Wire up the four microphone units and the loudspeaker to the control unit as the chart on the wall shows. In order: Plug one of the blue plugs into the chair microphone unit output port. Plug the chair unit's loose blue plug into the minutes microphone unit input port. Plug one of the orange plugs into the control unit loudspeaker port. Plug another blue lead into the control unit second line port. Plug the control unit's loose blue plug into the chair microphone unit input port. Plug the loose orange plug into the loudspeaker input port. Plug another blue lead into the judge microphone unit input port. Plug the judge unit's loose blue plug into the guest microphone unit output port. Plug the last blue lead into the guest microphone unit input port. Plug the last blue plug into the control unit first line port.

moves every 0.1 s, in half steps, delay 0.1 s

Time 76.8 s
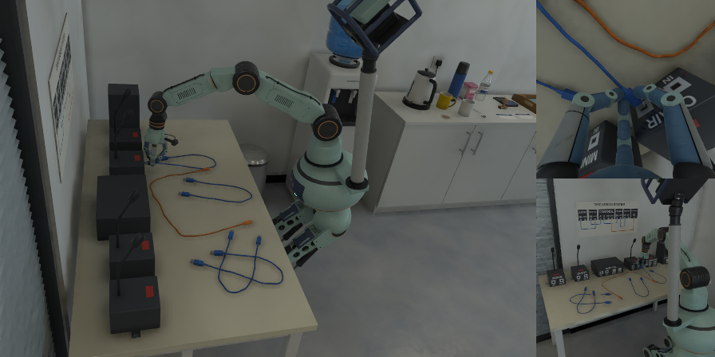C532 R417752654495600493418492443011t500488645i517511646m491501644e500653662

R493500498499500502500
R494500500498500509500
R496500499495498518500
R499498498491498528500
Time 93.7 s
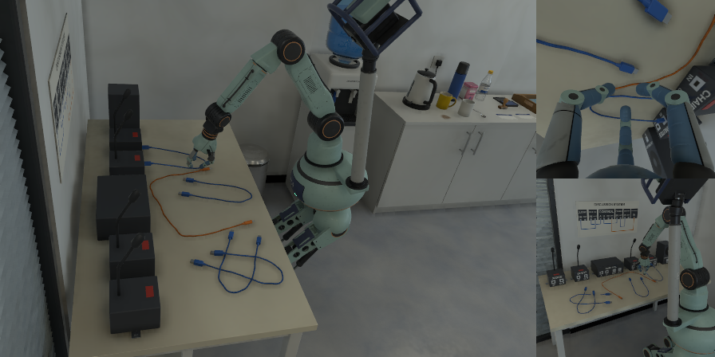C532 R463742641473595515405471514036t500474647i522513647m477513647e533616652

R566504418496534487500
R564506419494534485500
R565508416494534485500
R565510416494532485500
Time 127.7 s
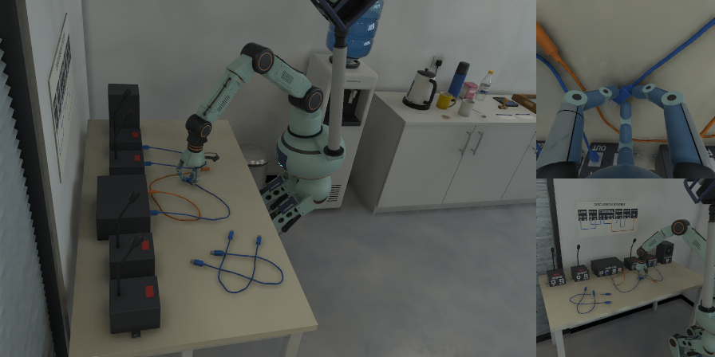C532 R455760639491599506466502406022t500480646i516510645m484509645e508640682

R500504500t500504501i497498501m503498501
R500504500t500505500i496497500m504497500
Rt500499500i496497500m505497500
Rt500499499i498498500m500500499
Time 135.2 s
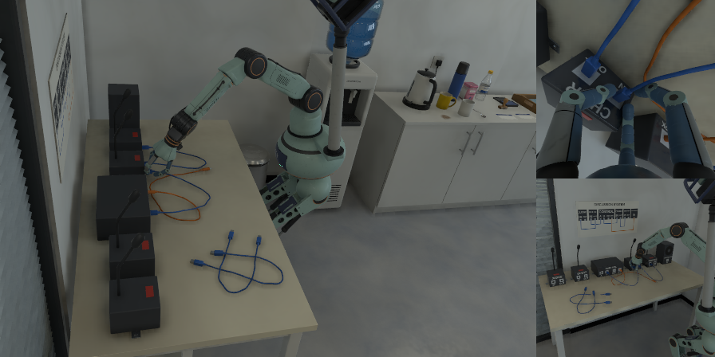C532 R418752635453588496544519412030t500476646i519512646m484514646e502646683

R507494502i500500499m495498501
R509486504i498499500m496498501
R514478504i498499500m499498500
R518468505m501499499
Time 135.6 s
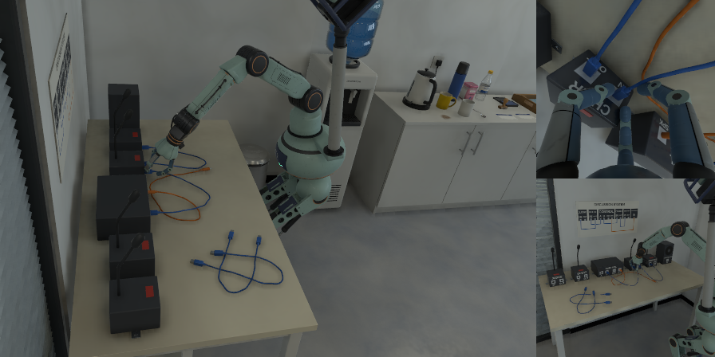C532 R420750636452588495544519412038t500474646i523513647m476513647e504644684

R525464507502504499500
R534474509501520498500
R540490509498538494500
R538498508498550492500
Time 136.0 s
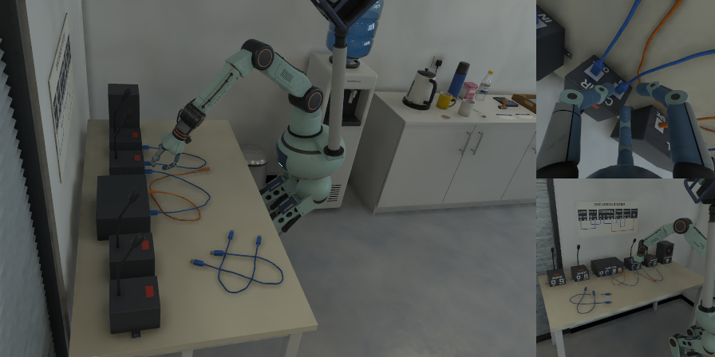C532 R427744637453588500535519408036t500474646i523513647m477512646e508637685

R531498508500556492500
R531498508498558492500
R529498508498558494500
R528496509496558495500
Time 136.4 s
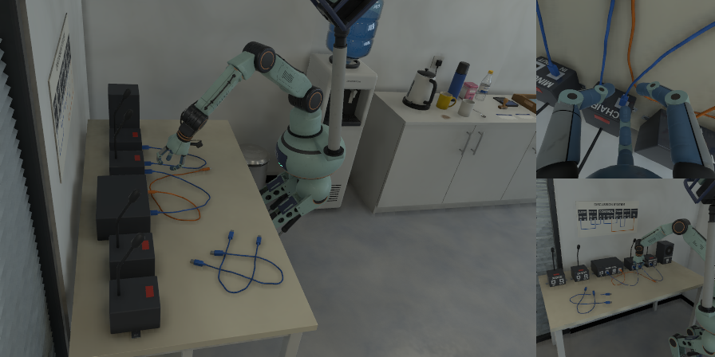C532 R433743639460591515500516401036t500474646i523513647m477512646e510638682

R526498509496558493500
R526498511496558493500
R524498512494556495500
R524498512493558496500
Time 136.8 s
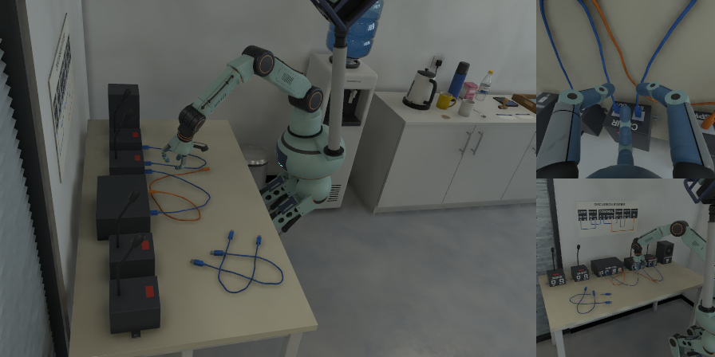C532 R440743642476593528453514413036t500474646i523513647m477512646e509641679

R523500514493556496500
R523500516495558497500
R524498518493558498500
R522498519493556498500
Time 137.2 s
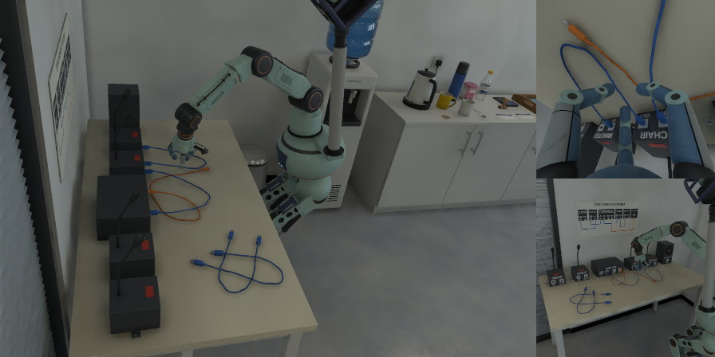C532 R446742645490595531420511441036t500474646i523513647m477512646e508642680

R521498521494556500500
R521500521492556500500
R523502522492558502500
R521504523494558502500
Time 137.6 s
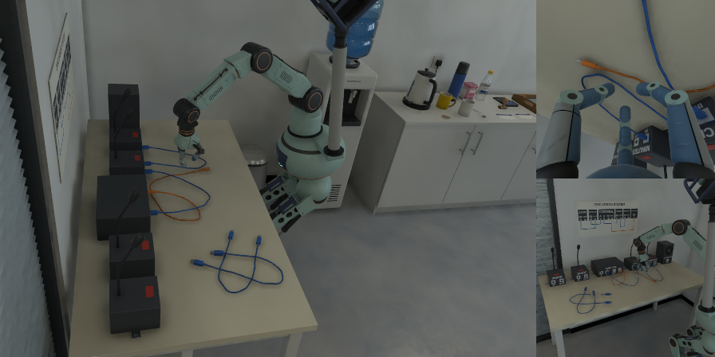C532 R451742650503596526402508480036t500474646i523513647m477512646e507640683

R521506523494556502500
R521508523493556504500
R521512523493556504500
R521514523495558506500
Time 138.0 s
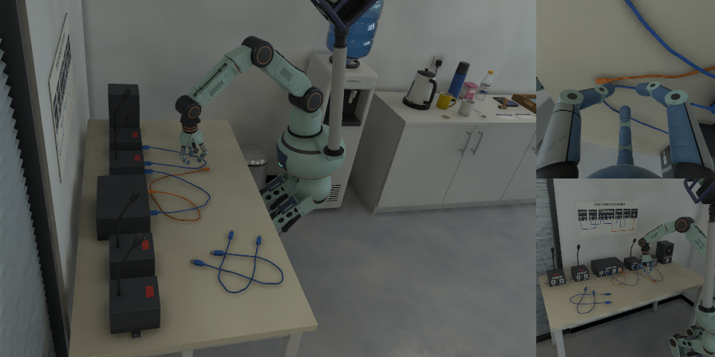C532 R457744655510598518403505524036t500474646i523513647m477512646e507635688

R519516522497556505500
R518520520495556506500
R518524520495554506500
R518528520497548505500
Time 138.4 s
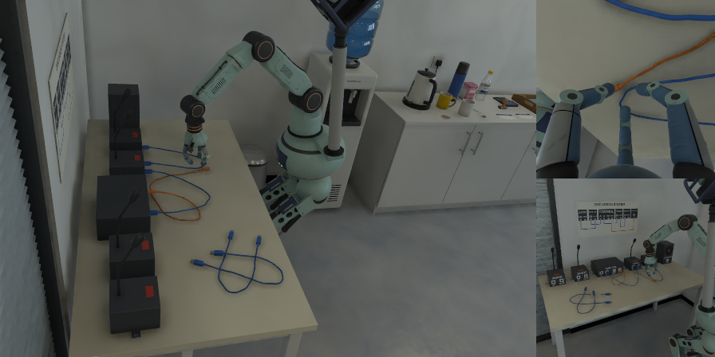C532 R461748659512599510422503563036t500474646i523513647m477512646e508632693

R517530516499538504500
R511522509501522502500
R506508505
hold
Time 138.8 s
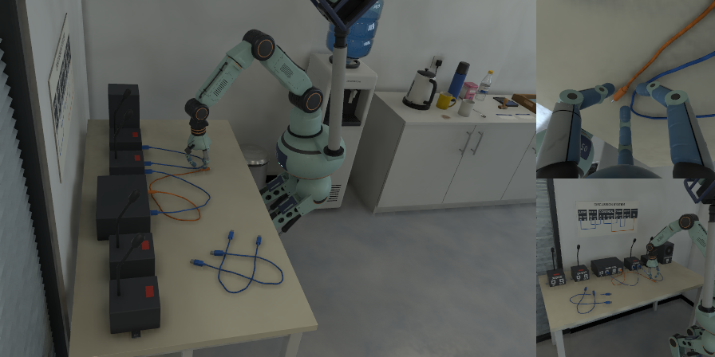C532 R464753662512599507439502579036t500474646i523513647m477512646e508631694

R500500500
hold
hold
R507512510495498510500t500503501i497499500m503499501
R514526521490496515500t500503499i494497498m505498499
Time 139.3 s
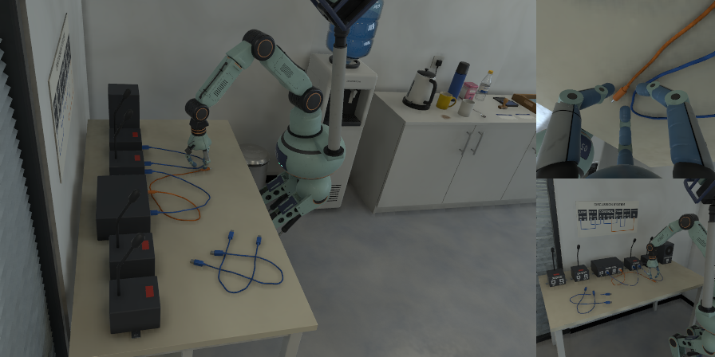C532 R464753662512599507439502579036t500474646i523513647m477512646e508631694

R513526517491498513500t500503500i498499500m503499500
R507526508t500505498i494496498m506497498
R502520501499500502500t500500501i501500501m500500501
R501514502m499501501
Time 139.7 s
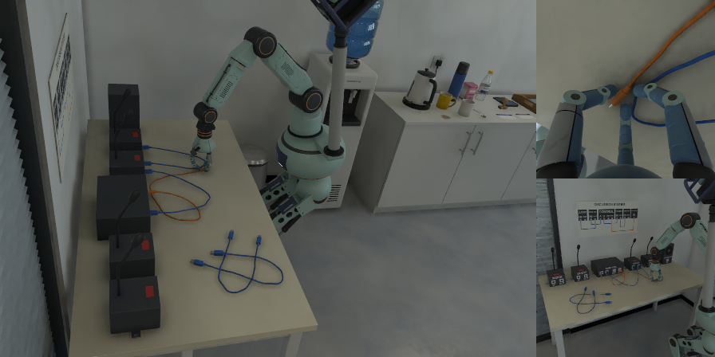C532 R466760665503600502437500578025t500479646i517510646m482510646e509628696

Rt500498501i503502501
hold
R500504500t500505500i498499501m504497500
hold
R500506500t500505500i497499501m505497500
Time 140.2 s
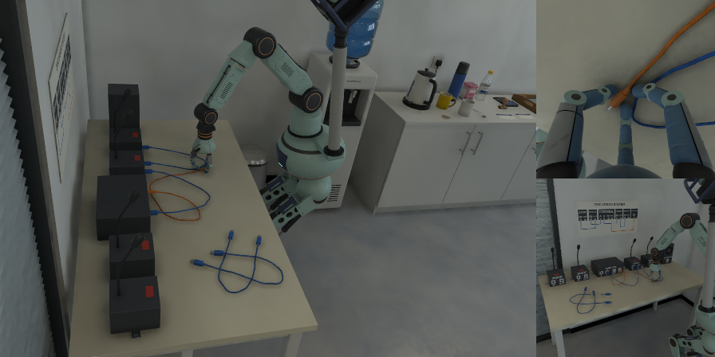C532 R466760665502600501437500578027t500478647i517510646m481511647e509629696

Rt500505500i496498500m505497500
Rt500505500m505498500
Rt500505500i496498500m505497500
Rt500503499i497498499m504497498
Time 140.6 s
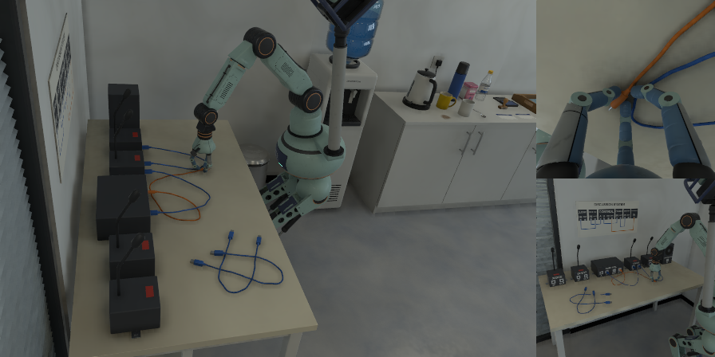C532 R466760665502600501437500578017t500484647i515508647m486508647e509629696

Rt500509496i489494495m512493494
Rt500515492i482490489m519489488
Rt500517491i481489488m520487487
Rt500516492i487490491m515488489
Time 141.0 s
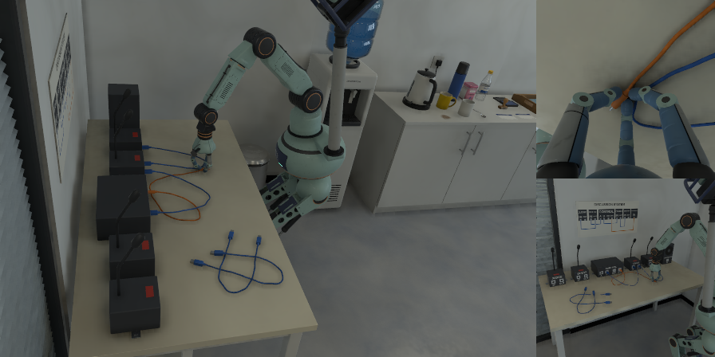C532 R466760665502600501437500578008t500486646i508507644m493508645e509629696

R501504502
hold
R501500502
R501496502
R500490500
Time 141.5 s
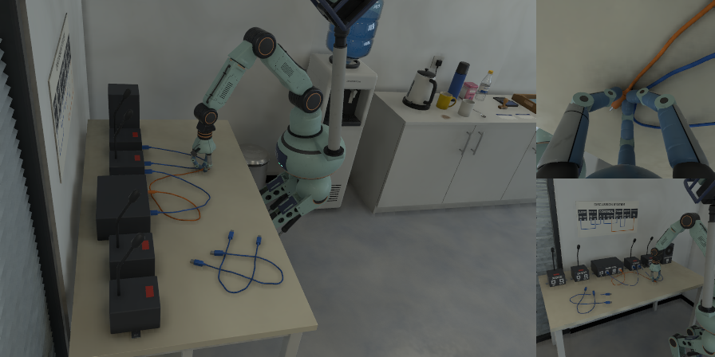C532 R466760665503600501437501578006t500486646i507506643m494507644e509629696

R500484500
R500478500
R500474500
R500478500
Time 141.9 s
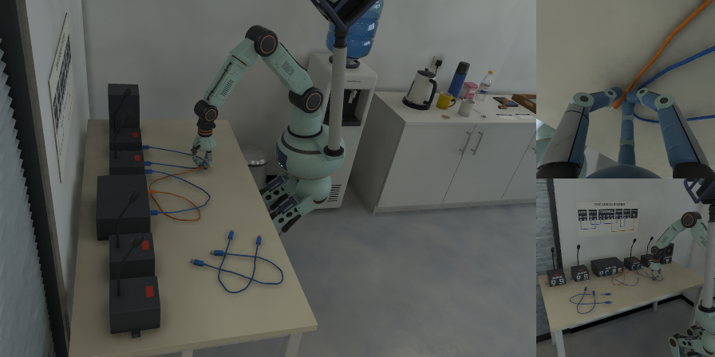C532 R466756665502600502437500578005t500486647i507506643m494507644e510627697

R500486500
R500492500
hold
hold
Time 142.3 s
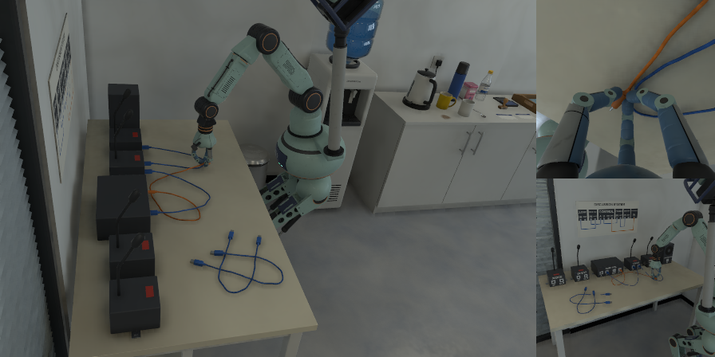C532 R467754665503600502437500578005t500486647i507506643m495507644e512625698

hold
R497476503500494500500
R492448507500488500500
R489424512500474500500
R486412517500462500500
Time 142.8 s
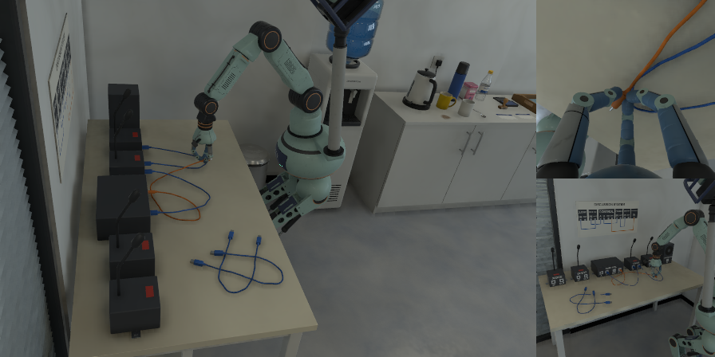C532 R466748666502600502434500575005t500486647i507506643m495507644e514622700

R481408522500452500500
R475406530500444500500
R469410538502440499500
R467418545502440499500
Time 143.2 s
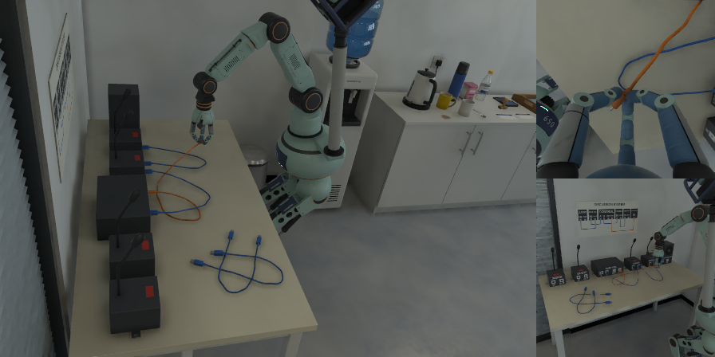C532 R461728671501600502412500547005t500486647i507506643m495507644e522614707

R463430552500442500500
R457440560500442500500
R452452570502440499500
R449466575502442499500
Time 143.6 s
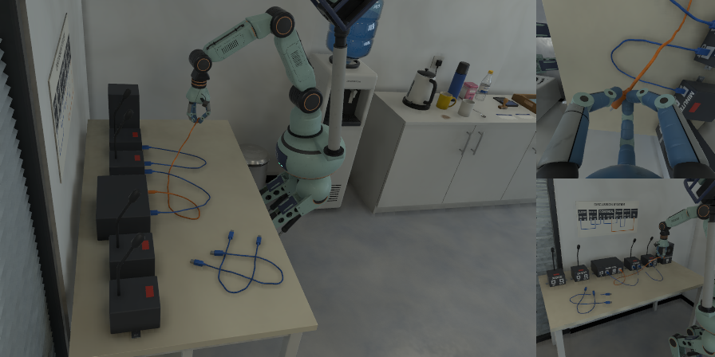C532 R453711683500600502400500503005t500486647i507506643m495507644e525611713

R446480578502442499500
R447492582500442500500
R446502585500440500500
R444508585501440502500
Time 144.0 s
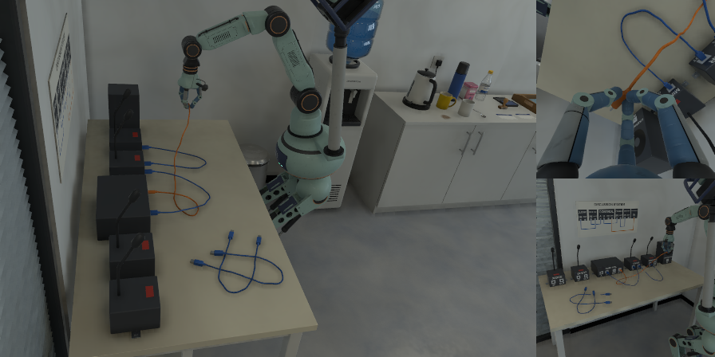C532 R442706700500600502408501460005t500486647i507506643m495507644e521612718

R443514583502440501500
R445522583502440501500
R444532579501440502500
R445542574501440502500m512488491
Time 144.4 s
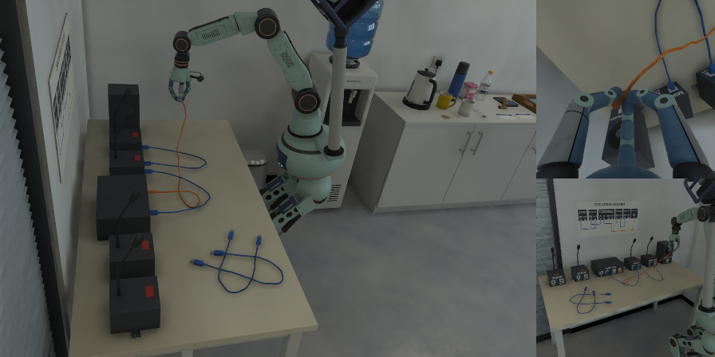C532 R429709719499600502435501424005t500486647i507506643m495507644e512617723

R446554564501442502500
R449566554501442502500
R457580538501442502500
R463592523501440502500
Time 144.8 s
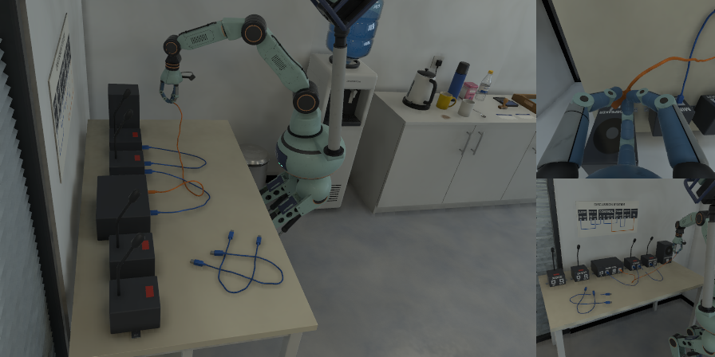C532 R418721734498600500475500403005t500486647i507506643m494507644e501627729

R462596513501440502500
R460592505501442502500
R454580499501450502500
R448566494501462502500
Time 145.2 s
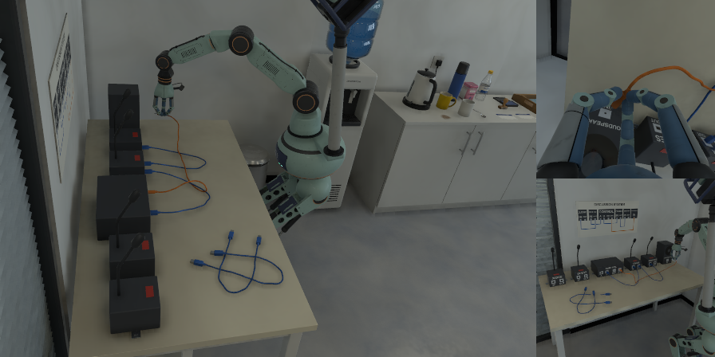C532 R410739738498600499514500401005t500486647i507506643m494507644e489642731

R451544489501480502500
R459526487501492502500
R474512491
R488504495
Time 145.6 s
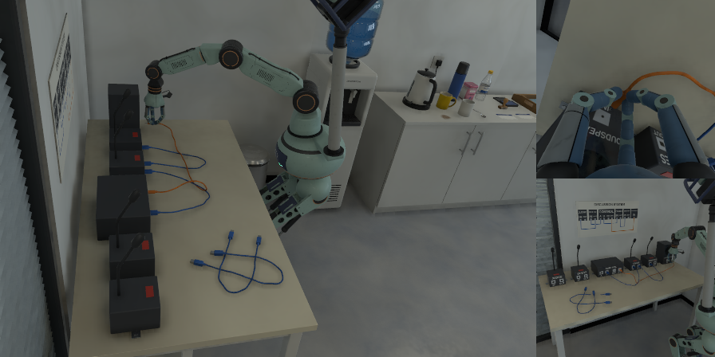C532 R400751737498600499537500407005t500486647i506506643m494507644e481657731

hold
hold
hold
hold
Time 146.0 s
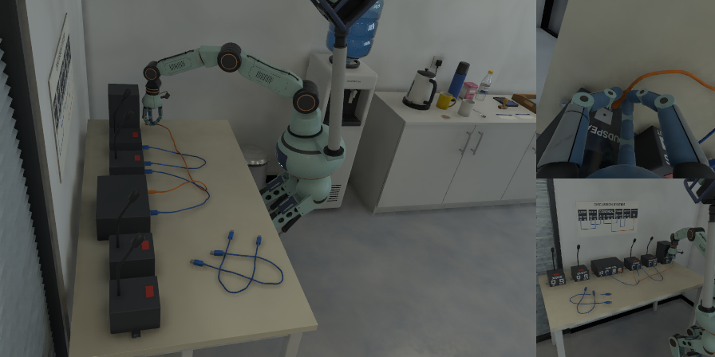C532 R397752736498600499537500407005t500486647i506506643m494507644e481659731

R489498499501498498500
R481498499503494495500
R487500500
hold
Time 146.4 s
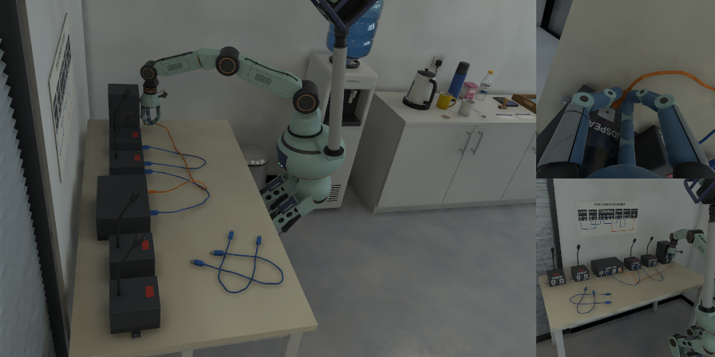C532 R395752736500600500540500408005t500486647i506506643m494507644e479664731

hold
hold
hold
R498500501
R496500501
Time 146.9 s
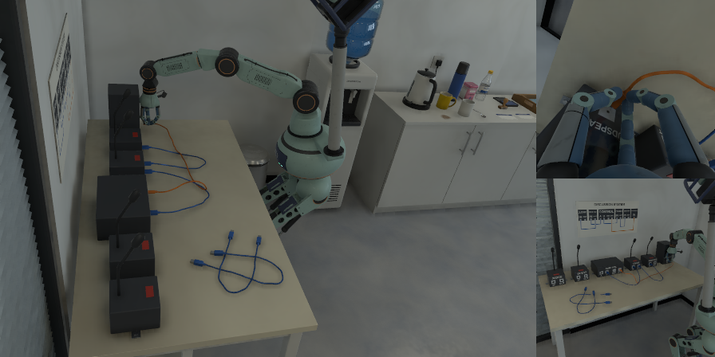C532 R395752736500600500540500408005t500486647i506506643m494507644e479665731

R494500500
R494500500
R493500498499500502500
R491500498497500503500
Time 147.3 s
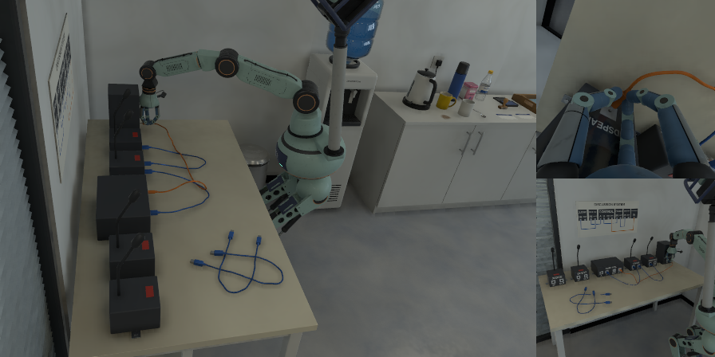C532 R394752736498600500540501408005t500486647i506506643m494507644e479666731

R491498498496500507500
R493498498495500512500
R495498497496502514500t500517491m511489491
R496498499494502516500
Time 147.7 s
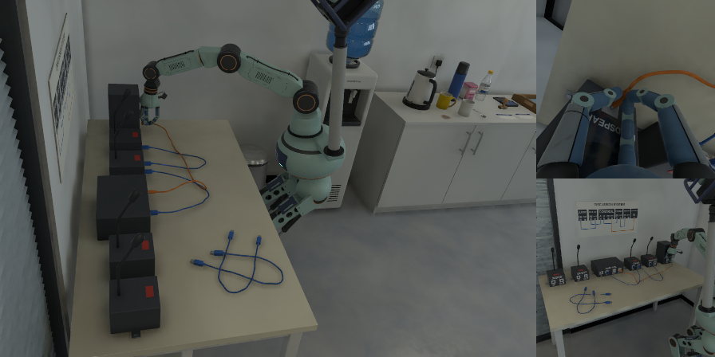C532 R393752735490599497540501408005t500486647i507506644m495507644e480661732

R493498498495500518500
R493498498495500518500m512489490
R496500499
R496498499
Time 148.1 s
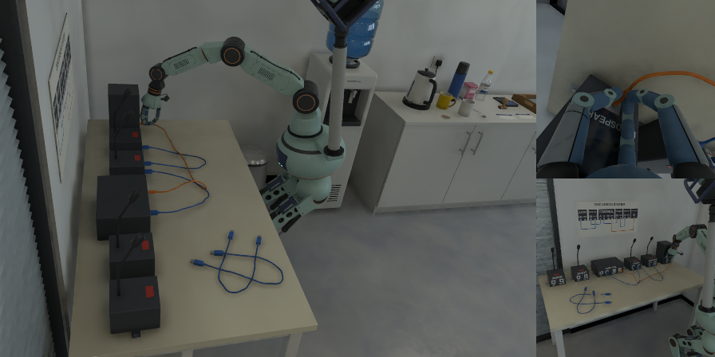C532 R392752735478597494539503408005t500486647i507506644m496507644e483653732

hold
hold
R496500499t500508496i494495496m506494495
R496500501500500500500t500499500i499500500m501500500
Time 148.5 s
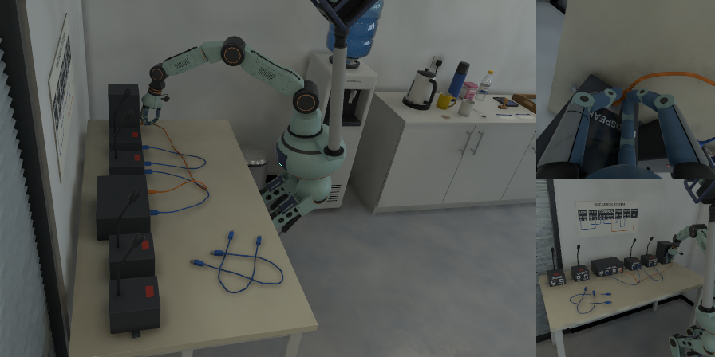C532 R392752735478597494539503408005t500486647i507506644m496507644e484652732

Rt500498500i502501500m498501500
R500500500t500496500i503502500m496502500
Rt500494500i504502500m491503500
R500502500498500501500i507502502m488503502
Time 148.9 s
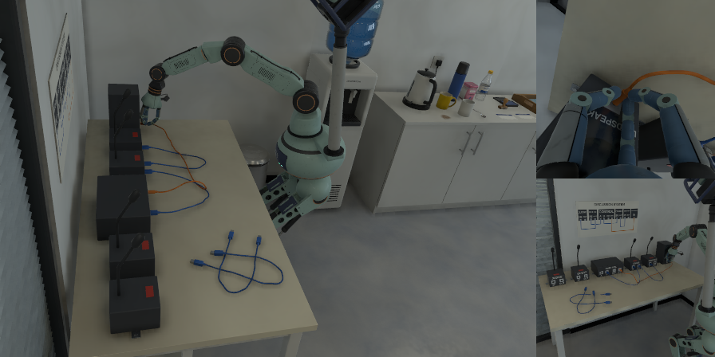C532 R392752735478597494539503408011t500483647i510508644m494509644e484652732

R502502501496500509500t500498500i508502503m486503503
R506500500495500520500i508502503m486503503
R508498500492500523500i506501502m487501502
R511500501494500521500i502500500m496500501
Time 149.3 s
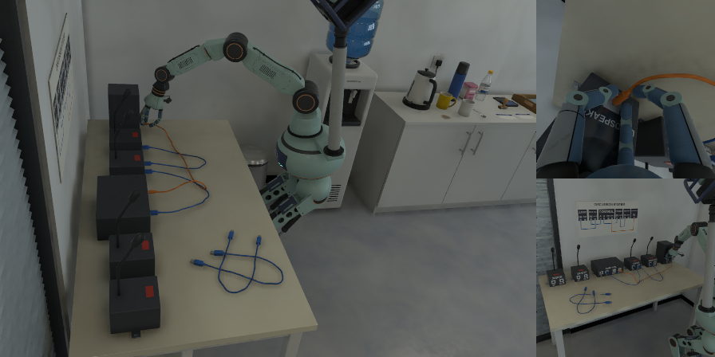C532 R393752735469595491539504408027t500479647i518510647m481512647e486648733

R507500502498500513500i499500500m502499500
R502500501m505499500
Ri499500500
hold
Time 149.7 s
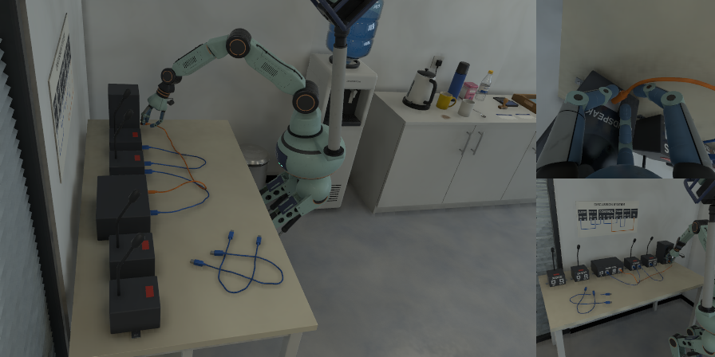C532 R394752735461592489539505408027t500480647i518511647m481511647e488643733

hold
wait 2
R499504498499502502500
R497506497t500505500i495497500m505497500
hold
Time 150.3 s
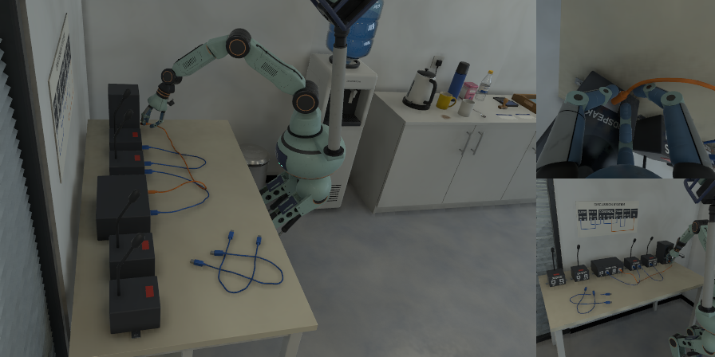C532 R394752735461591489538505408026t500480647i518511647m482510647e488644733

Rt500505500i495497500m505497500
Rt500505500i495497500m506497500
Rt500500499i494497499m506497499
Rt500505498i493496497m506496497
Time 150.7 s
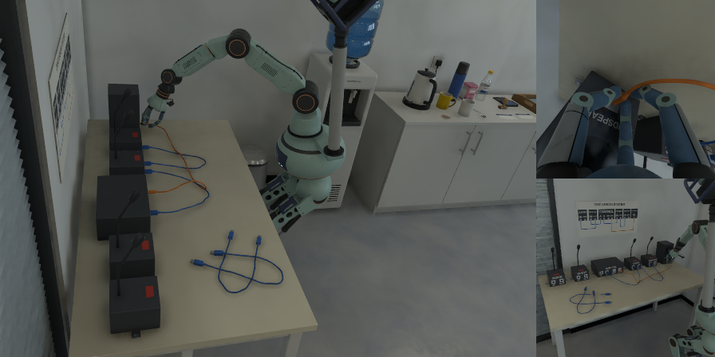C532 R393753735460591489538505408015t500484647i514508648m487508648e488644733

Rt500515493i483490489m517490489
Rt500523488i476485481m525485481
Rt500525486i474483479m526483479
Rt500524486i478484481
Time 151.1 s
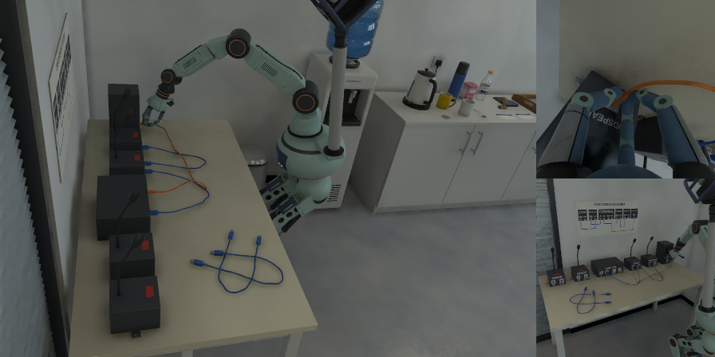C532 R393753735460591489538505408006t500485647i505507644m494507645e488644733

Ri479484482m523484481
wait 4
R500500500
R498498499
R493498498
R489500497
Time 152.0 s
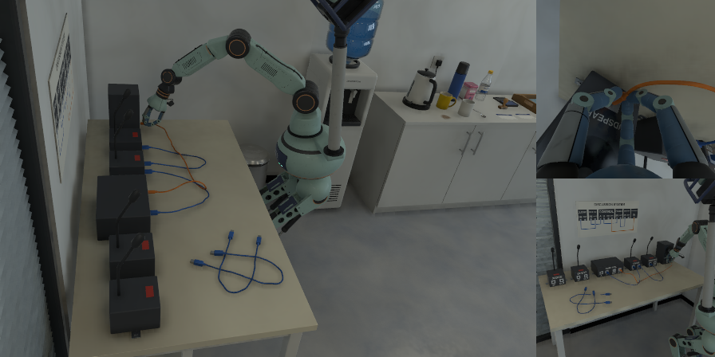C532 R393753735460591489538505408005t500486647i505507644m494507645e488644733

R484500496
R482500495
R479500494
R479500492
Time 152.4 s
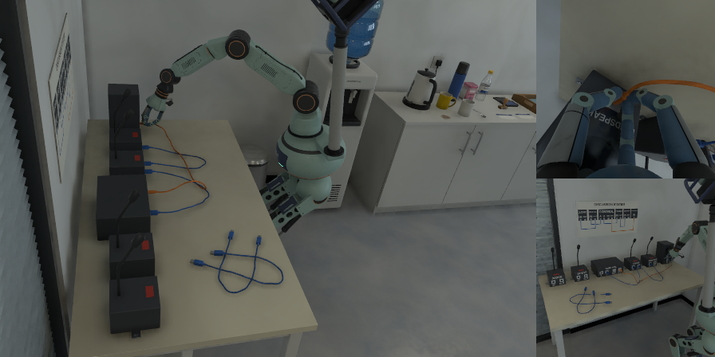C532 R392753735461591489538505407005t500486647i506507644m495507644e487645733

R484498494
hold
hold
R491498498501500502500t500521489i481486485m518486485
R498500501500500500500t500508494i494493494m505494494
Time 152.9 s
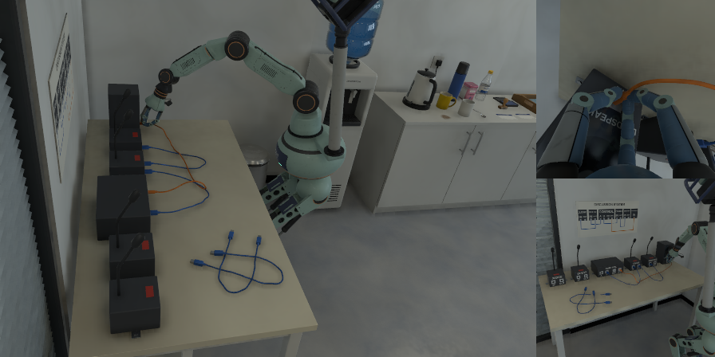C532 R391753735461592489537505407005t500486646i506507645m496507644e487646733

R500500500t500494499i510503501m489503501
R501500502t500489500i516506502m483506502
R502498501t500488501i518507503m481506503
R504500501t500492501i513505502m488505502
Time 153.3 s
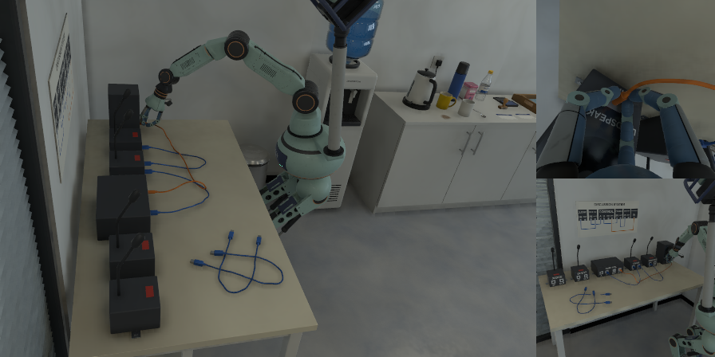C532 R391753735461592489537504407012t500483645i509508644m491508644e487646733

R504498501t500498500i504502500m492503501
R504494501m493502501
R509486502m494501501
R514476504i499500500m495500501
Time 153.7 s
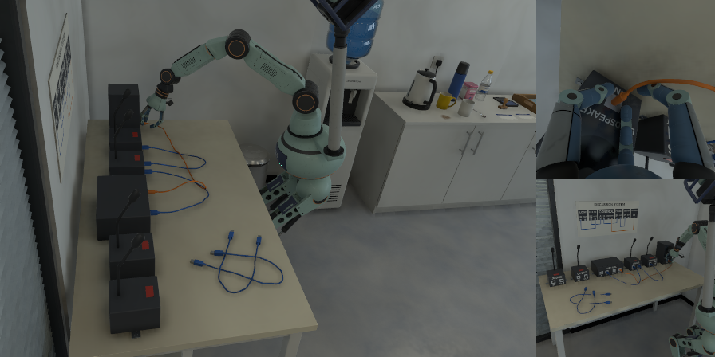C532 R392752735461591489537505407037t500473647i523513646m479513646e488644733

R521468506m499500500
R525464507m502499500
R539470512m503499500
R550480515
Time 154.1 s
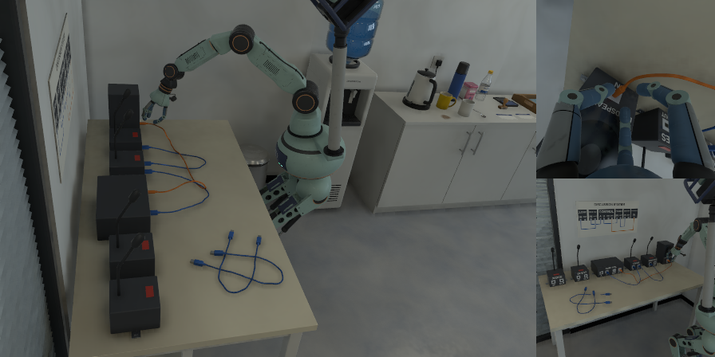C532 R397745736461591489537505407038t500474646i523513646m475514647e492638733

R557484517
R553486516
R532492509
R509498504
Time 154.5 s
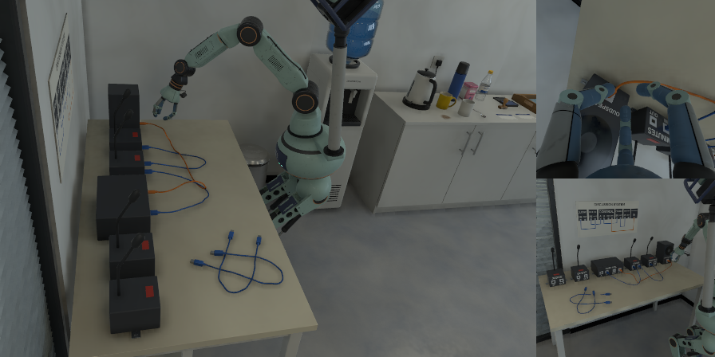C532 R407742739461591489537505407036t500474646i522513646m477513647e499629734

hold
hold
hold
B500501500
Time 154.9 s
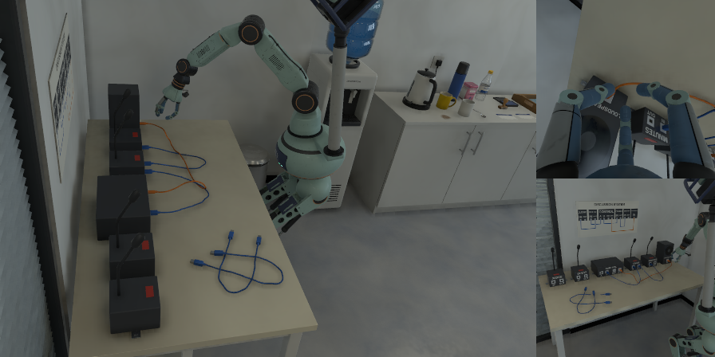C532 R409741740461592489537505407036t500474646i522513646m477513647e500628734

B500503500
B500505500
R501500498 B500507500
B500509500
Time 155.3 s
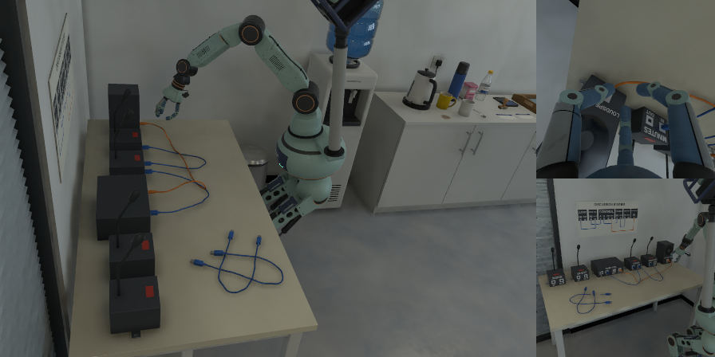C532 R410741739461592489537505407036t500474646i522513646m477513647e500628733

B500511500
B500513500
B500515500
B500516500
